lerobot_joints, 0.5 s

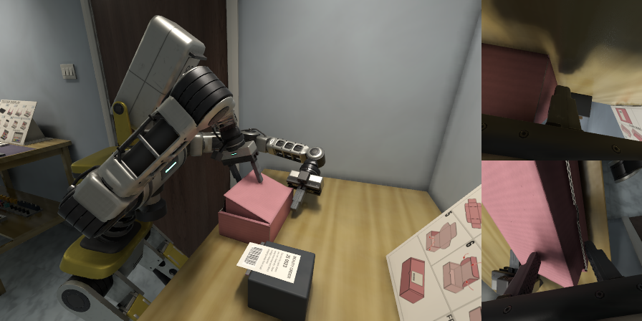R joints 134 -6 -101 103 -70 70 33, 322 113 112, 35 6 -94, -89 33 -31, 66. L joints 84 37 -88 71 142 -83 91, 470 89 35, -38 -73 -56, 89 -46 0, 0. Torso joints 239. Base. Camera 381 -592 436, -12 93 -34, 99 12 -1
{"right_j1.pos": 134.1, "right_j2.pos": -5.6, "right_j3.pos": -100.8, "right_j4.pos": 102.8, "right_j5.pos": -69.7, "right_j6.pos": 69.7, "right_j7.pos": 32.5, "right_grip.pos": 60, "left_j1.pos": 84.1, "left_j2.pos": 36.9, "left_j3.pos": -87.8, "left_j4.pos": 70.5, "left_j5.pos": 142.0, "left_j6.pos": -83.3, "left_j7.pos": 91.3, "left_grip.pos": 0, "t1.pos": 239.2, "forward.pos": 0.0, "left.pos": 0.0, "turn_left.pos": 0.0}

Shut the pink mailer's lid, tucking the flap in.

{"right_j1.pos": 124.0, "right_j2.pos": -1.0, "right_j3.pos": -99.4, "right_j4.pos": 100.5, "right_j5.pos": -63.1, "right_j6.pos": 67.2, "right_j7.pos": 26.6, "right_grip.pos": 60, "left_j1.pos": 84.1, "left_j2.pos": 37.0, "left_j3.pos": -87.8, "left_j4.pos": 70.6, "left_j5.pos": 142.0, "left_j6.pos": -83.3, "left_j7.pos": 91.3, "left_grip.pos": 0, "t1.pos": 239.2, "forward.pos": -0.1, "left.pos": 0.0, "turn_left.pos": 0.0}
